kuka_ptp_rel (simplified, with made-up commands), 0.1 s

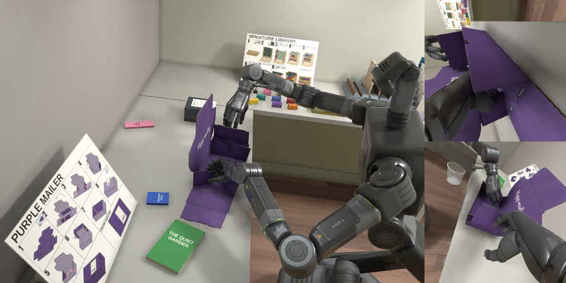R joints 84 35 -52 76 97 -85 -43, 582 -148 907, 1 5 -100, 17 98 5, 68, tips 15 10 125, 21 87 126, 3 98 125, -13 84 122, -27 87 110. L joints 62 42 -58 105 51 -46 -51, 608 113 808, 77 6 -64, -3 100 7, 0, tips 17 -41 123, 17 -55 125, 4 -50 124, -12 -47 120, -27 -49 108. Torso joints 177. Base. Camera 367 1103 1658, 20 -81 -56, -95 -30 9

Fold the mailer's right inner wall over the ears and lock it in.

R: PTP_REL {A1 0.69, A2 1.08, A3 -0.12, A4 3.23, A5 -1.74, A6 0.63, A7 6.06}
R: GRIP(62.0)
R: SET_middle({middle_x 0.2, middle_y -7.0, middle_z 1.0})
L: GRIP(0.6)
L: SET_thumb({thumb_x -0.9, thumb_y 0.2, thumb_z 0.1})
